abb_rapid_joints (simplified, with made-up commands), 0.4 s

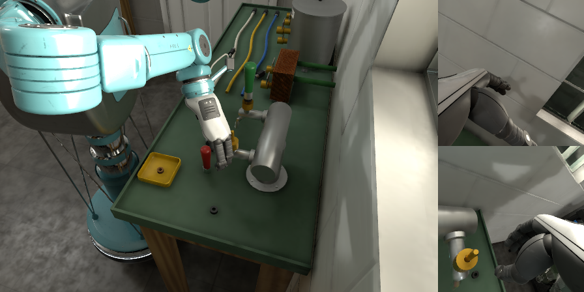R joints 123 50 -129 126 71 -95 141, 425 -318 212, 0 0 -100, 38 -93 0, 37, tips 15 20 124, 24 73 126, 7 73 125. L joints 77 7 -28 123 30 -102 108, 486 -3 551, 36 -86 -35, -92 -38 -1, 96, tips 15 12 123, 21 -106 124, 4 -106 125. Torso joints 335. Base. Camera 453 -746 704, -4 68 -74, 100 4 -2
T_ROB_R: MoveAbsJ [123.4,49.9,-128.7,125.9,70.6,-94.5,141.1], v10, fine, tool0;
T_ROB_R: g_MoveTo 37.4;
T_ROB_R: Set_thumb [15.4,20.4,124.4];
T_ROB_R: Set_index [23.7,72.7,125.7];
T_ROB_R: Set_middle [6.8,73.0,125.4];
T_ROB_L: MoveAbsJ [76.9,6.8,-28.3,122.6,29.9,-101.9,108.1], v10, fine, tool0;
T_ROB_L: g_MoveTo 96.0;
T_ROB_L: Set_thumb [15.2,11.9,123.1];
T_ROB_L: Set_index [21.2,-105.6,124.3];
T_ROB_L: Set_middle [4.1,-106.2,125.3];
Set_torso [335.5];
Set_base [0.0,0.0,0.0];

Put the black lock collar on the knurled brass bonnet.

T_ROB_R: MoveAbsJ [103.3,66.4,-126.1,130.9,35.6,-78.3,114.7], v300, fine, tool0;
T_ROB_R: g_MoveTo 37.6;
T_ROB_R: Set_thumb [15.4,20.0,124.7];
T_ROB_R: Set_index [23.6,73.5,125.7];
T_ROB_R: Set_middle [6.3,73.4,125.8];
T_ROB_L: MoveAbsJ [77.2,6.8,-28.4,122.5,30.0,-102.0,108.2], v10, fine, tool0;
Set_torso [334.0];
